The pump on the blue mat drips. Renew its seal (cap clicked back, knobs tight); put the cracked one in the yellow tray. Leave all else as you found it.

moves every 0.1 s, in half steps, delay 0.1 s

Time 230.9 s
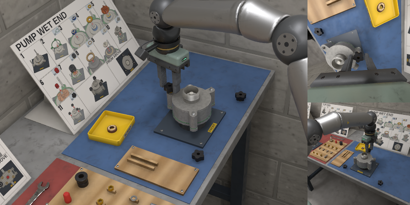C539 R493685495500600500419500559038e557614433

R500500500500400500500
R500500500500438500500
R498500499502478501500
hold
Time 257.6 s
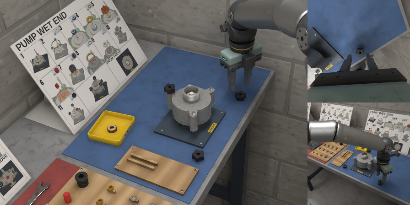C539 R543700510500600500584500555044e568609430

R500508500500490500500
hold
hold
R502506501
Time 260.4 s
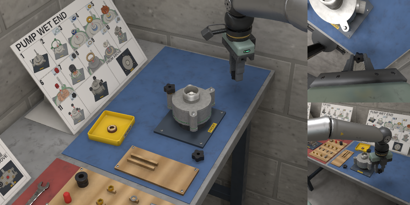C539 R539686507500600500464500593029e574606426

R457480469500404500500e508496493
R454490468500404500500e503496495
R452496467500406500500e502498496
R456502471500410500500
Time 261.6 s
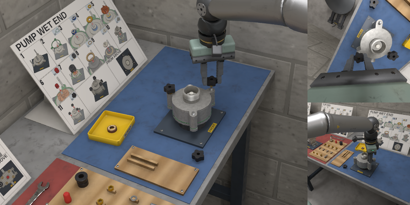C539 R522682495500600500401500486029e575605424

R500514500501460498500
R498516499500486500500
hold
hold
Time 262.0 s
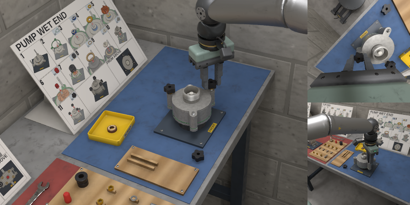C539 R521685495500600500408500460029e576606426

R500504500500546500500
R498504499500592500500
R497504501500606500500
R497504501500608500500
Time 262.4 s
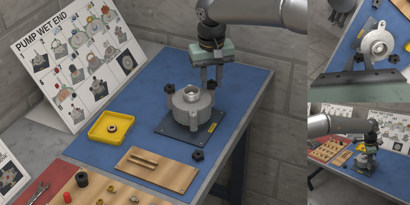C539 R521685495500600500400500493029e574606425

R497504501500608500500
R497504501500608500500
R496504503500608500500
R496504503502608501500
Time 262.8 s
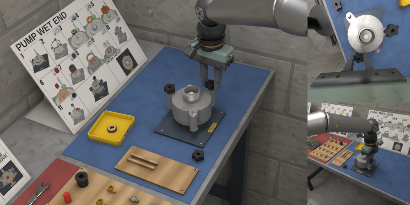C539 R521685495500600500426500568029e570605422

R498504504502608501500
R498504504500608500500
R498504504500608500500
R498504504502608501500e491498495
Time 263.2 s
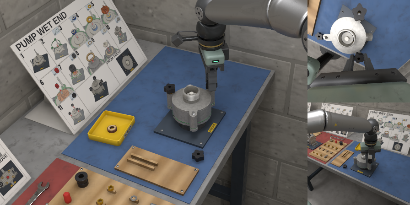C539 R521685495500600500499500600029e566604420

R498504504502608501500
R500504504500608500500
R500504504500608500500
R500504504502608501500
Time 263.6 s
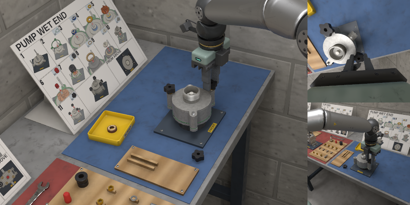C539 R521685495500600500572500569029e564604419

R500504504500608500500
R500504504500608500500
R501504503503608499500
R501504503501608498500
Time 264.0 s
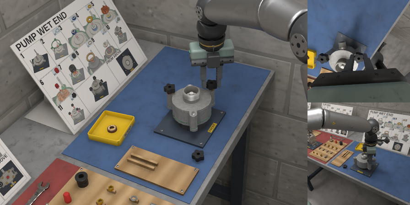C539 R521685495500600500600500495029e560604417

R501504503500610500500
R501504503500610500500
R501504503500608500500
R502504501500608500500e491500495
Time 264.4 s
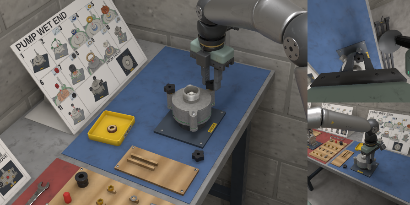C539 R522685495500600500564500423029e557603415

R502504501500608500500
R502504501500608500500
R500502500500608500500
R500502500500600500500
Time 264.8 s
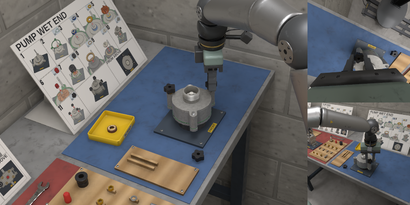C539 R522685495500600500488500401029e555603414

R500502500500564500500
hold
hold
hold
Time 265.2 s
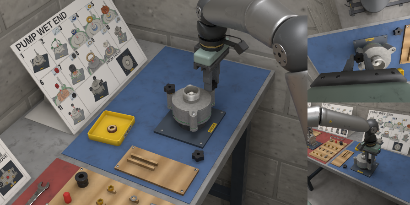C539 R522685495500600500444500417029e552604413

R499500502500500500510
R498500504500492500509
R498498504500454500500
R500498500500412500500
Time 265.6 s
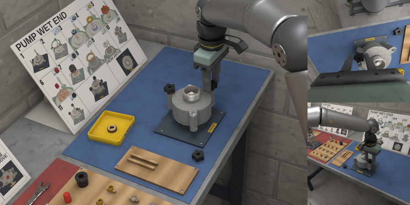C539 R521685495500600500446500416038e552604413

R498500499500394500500
R500500500500392500500
R500500500500392500500
R500500500500392500500
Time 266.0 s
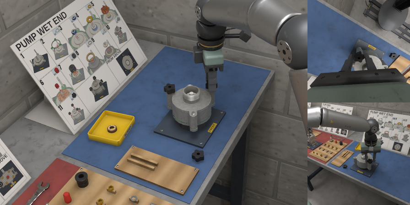C539 R521685495500600500517500401038e555604414

R500500500500392500500e520500510
R500500500500392500500
R500500500500392500500
R498500499501390498500
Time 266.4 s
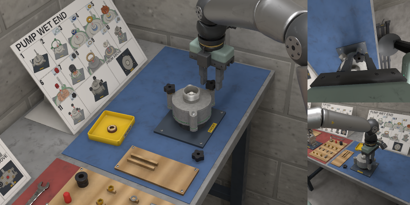C539 R521685495500600500584500446038e559603416

R500500500500392500500
R502500501500392500500
R502500501500392500500
R500500500500392500500
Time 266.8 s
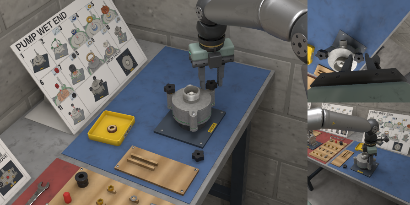C539 R521685495500600500596500527038e562603417

R500500500501392498500
R500500500501392498500
R500500500498392499500e521502513
R500502500498392499500
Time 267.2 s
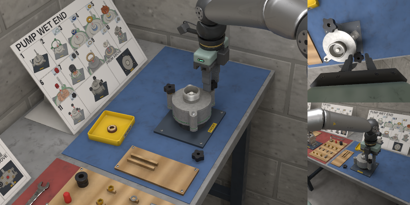C539 R521685495500600501545499589038e564604419

R500502500500390500500
R498500499500390500500
R500500500500392500500
R502500501500392500500
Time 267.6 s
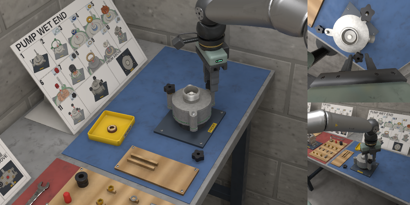C539 R521685495500600500463500593038e568604421

R501500498500392500500
R500500500500400500500
R500500500500438500500
R500500500500478500500
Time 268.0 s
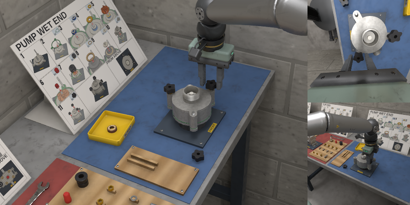C539 R521685495500600500407500537038e572605423

hold
R500500500500502500463
hold
hold
